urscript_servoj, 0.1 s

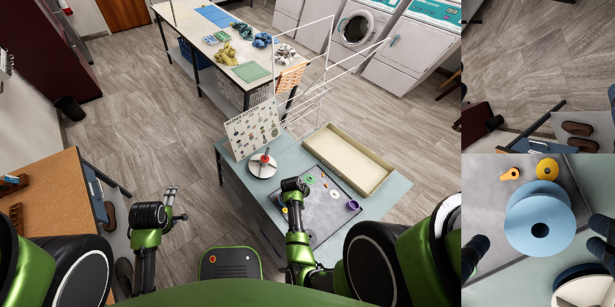R joints 9 -11 95 -40 -73 -92, 406 -340 127, 10 0 -99, -5 100 0, 90, tips 0 -54 146, 12 53 147, -12 53 147. L joints 2 -36 144 0 -108 -2, 317 225 328, 64 -1 -77, -77 1 -64, 126, tips 0 75 145, 12 -74 147, -12 -74 147. Torso joints 838. Base. Camera 101 -2 1050, 54 -2 -84, -3 -100 0
servoj([0.1611, -0.1899, 1.6517, -0.6986, -1.2707, -1.5977]) # right
rq_move(74) # right
set_thumb([0.000, -0.054, 0.146]) # right
set_index([0.012, 0.053, 0.147]) # right
set_middle([-0.012, 0.053, 0.147]) # right
servoj([0.0311, -0.6273, 2.5155, -0.0016, -1.8921, -0.0425]) # left
rq_move(0) # left
set_thumb([0.000, 0.075, 0.145]) # left
set_index([0.012, -0.074, 0.147]) # left
set_middle([-0.012, -0.074, 0.147]) # left
set_torso([0.838])
set_base([0.000, 0.000, 0.0000])

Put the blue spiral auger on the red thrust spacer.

servoj([0.1622, -0.1872, 1.6364, -0.6974, -1.2474, -1.6080]) # right
set_thumb([0.000, -0.053, 0.146]) # right
set_base([0.000, 0.000, 0.0001])
